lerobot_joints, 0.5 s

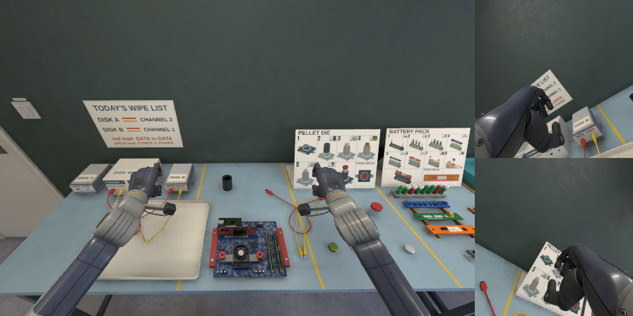R joints 77 34 -83 116 -2 -45 36, 564 -268 241, 67 -5 -74, 74 -6 67, 13, tips 17 27 106, 17 67 108, 7 43 74, -10 40 66, -21 39 59. L joints 79 42 -88 116 -4 -45 47, 563 271 242, 67 6 -74, -74 -7 -67, 15, tips 17 -25 106, 17 -69 107, 6 -43 75, -10 -40 66, -21 -39 60. Torso joints 657. Base. Head 0 37. Camera 120 0 683, 79 0 -61, 0 -100 0
{"right_j1.pos": 77.1, "right_j2.pos": 34.3, "right_j3.pos": -82.8, "right_j4.pos": 115.8, "right_j5.pos": -1.7, "right_j6.pos": -44.7, "right_j7.pos": 36.2, "right_grip.pos": 14, "right_thumb_x.pos": 16.9, "right_thumb_y.pos": 27.0, "right_thumb_z.pos": 106.5, "right_index_x.pos": 17.2, "right_index_y.pos": 67.0, "right_index_z.pos": 107.7, "right_middle_x.pos": 6.6, "right_middle_y.pos": 43.1, "right_middle_z.pos": 74.2, "right_ring_x.pos": -9.7, "right_ring_y.pos": 40.0, "right_ring_z.pos": 66.1, "right_little_x.pos": -21.4, "right_little_y.pos": 39.0, "right_little_z.pos": 59.4, "left_j1.pos": 78.6, "left_j2.pos": 42.5, "left_j3.pos": -88.4, "left_j4.pos": 115.9, "left_j5.pos": -4.1, "left_j6.pos": -45.1, "left_j7.pos": 47.3, "left_grip.pos": 16, "left_thumb_x.pos": 17.2, "left_thumb_y.pos": -25.4, "left_thumb_z.pos": 105.9, "left_index_x.pos": 17.2, "left_index_y.pos": -68.5, "left_index_z.pos": 107.5, "left_middle_x.pos": 5.9, "left_middle_y.pos": -43.2, "left_middle_z.pos": 74.5, "left_ring_x.pos": -9.9, "left_ring_y.pos": -40.2, "left_ring_z.pos": 66.0, "left_little_x.pos": -21.3, "left_little_y.pos": -38.8, "left_little_z.pos": 59.9, "t1.pos": 657.5, "forward.pos": 0.0, "left.pos": 0.0, "turn_left.pos": 0.0, "pan.pos": 0.1, "tilt.pos": 37.3}

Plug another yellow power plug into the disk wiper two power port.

{"right_j1.pos": 84.1, "right_j2.pos": 58.4, "right_j3.pos": -92.6, "right_j4.pos": 110.8, "right_j5.pos": 35.1, "right_j6.pos": -31.0, "right_j7.pos": 24.1, "right_grip.pos": 35, "right_thumb_x.pos": 15.2, "right_thumb_y.pos": 13.0, "right_thumb_z.pos": 108.8, "right_index_x.pos": 15.2, "right_index_y.pos": 80.0, "right_index_z.pos": 109.7, "right_middle_x.pos": 6.6, "right_middle_y.pos": 43.1, "right_middle_z.pos": 74.3, "right_ring_x.pos": -9.7, "right_ring_y.pos": 40.1, "right_ring_z.pos": 65.6, "right_little_x.pos": -21.2, "right_little_y.pos": 39.0, "right_little_z.pos": 59.3, "left_j1.pos": 78.6, "left_j2.pos": 42.5, "left_j3.pos": -88.4, "left_j4.pos": 115.9, "left_j5.pos": -4.1, "left_j6.pos": -45.1, "left_j7.pos": 47.3, "left_grip.pos": 16, "left_thumb_x.pos": 17.2, "left_thumb_y.pos": -25.4, "left_thumb_z.pos": 105.9, "left_index_x.pos": 17.1, "left_index_y.pos": -68.6, "left_index_z.pos": 107.5, "left_middle_x.pos": 5.9, "left_middle_y.pos": -43.3, "left_middle_z.pos": 74.7, "left_ring_x.pos": -9.8, "left_ring_y.pos": -40.3, "left_ring_z.pos": 66.6, "left_little_x.pos": -20.5, "left_little_y.pos": -38.8, "left_little_z.pos": 59.9, "t1.pos": 657.5, "forward.pos": 0.0, "left.pos": 0.0, "turn_left.pos": 0.0, "pan.pos": 0.1, "tilt.pos": 37.3}
